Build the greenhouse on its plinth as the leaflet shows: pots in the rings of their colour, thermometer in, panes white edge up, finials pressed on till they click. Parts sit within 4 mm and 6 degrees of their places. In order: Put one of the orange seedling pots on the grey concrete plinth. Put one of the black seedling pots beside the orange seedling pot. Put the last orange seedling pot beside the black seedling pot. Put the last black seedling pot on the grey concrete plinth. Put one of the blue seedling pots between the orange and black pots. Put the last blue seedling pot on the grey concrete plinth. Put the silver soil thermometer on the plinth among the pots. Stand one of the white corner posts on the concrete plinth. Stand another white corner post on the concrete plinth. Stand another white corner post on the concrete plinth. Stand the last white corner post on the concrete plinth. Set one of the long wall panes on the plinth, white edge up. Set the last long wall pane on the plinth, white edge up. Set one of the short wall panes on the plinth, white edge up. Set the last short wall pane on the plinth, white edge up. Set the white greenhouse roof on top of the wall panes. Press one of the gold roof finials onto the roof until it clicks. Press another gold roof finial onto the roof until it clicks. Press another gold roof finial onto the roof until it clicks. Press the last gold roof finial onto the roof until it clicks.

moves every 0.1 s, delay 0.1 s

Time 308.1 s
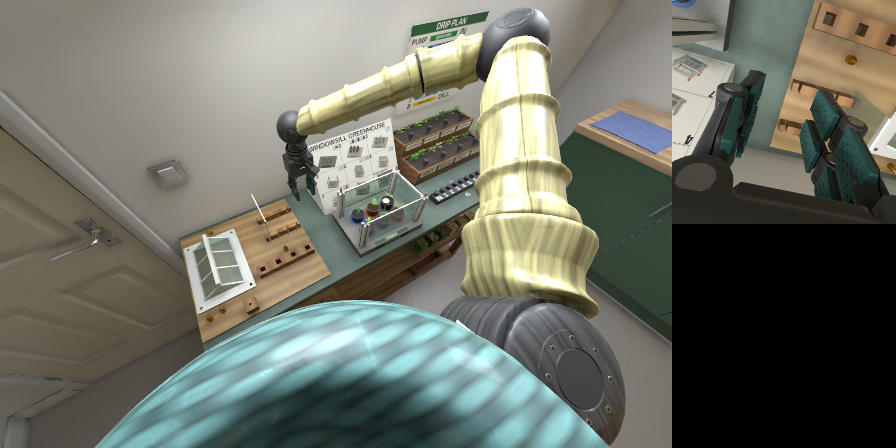C553 R464645393501600500413501451044e570539382 E475553

R448506486500499501500e450503508
R449508486e450504506
R451510488e452508505
R459513490e458509503
R469516492e467510502
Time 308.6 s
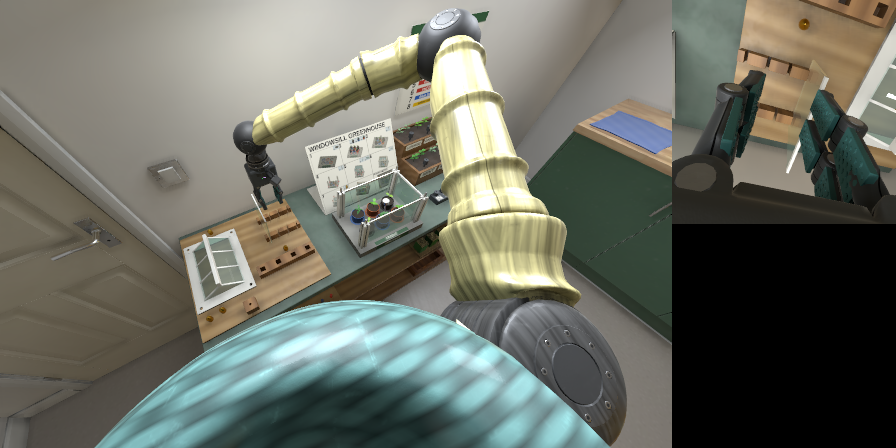C553 R437650386500600500413500450044e543542385 E475553

R482515495e481511502
R492511498
R498507499
hold
hold
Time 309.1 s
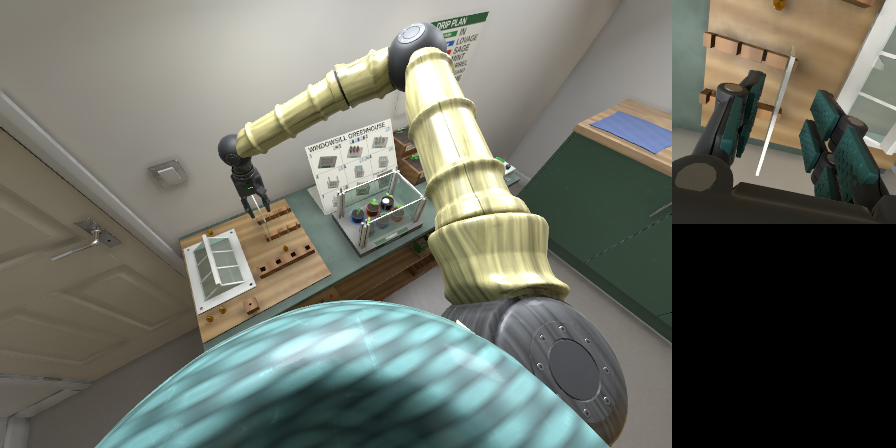C553 R430656384500600500413500450044e537546385 E475553

hold
hold
R501499500
R501499501
R501500501
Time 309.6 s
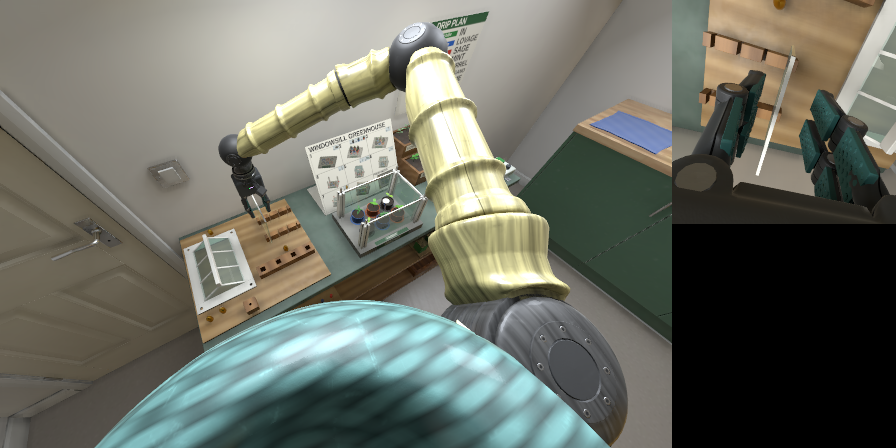C553 R430655385500600500413500450044e538545385 E475553

hold
hold
hold
R496501508500500500476
R492503516500500501500
R490510520499500503500e499516503
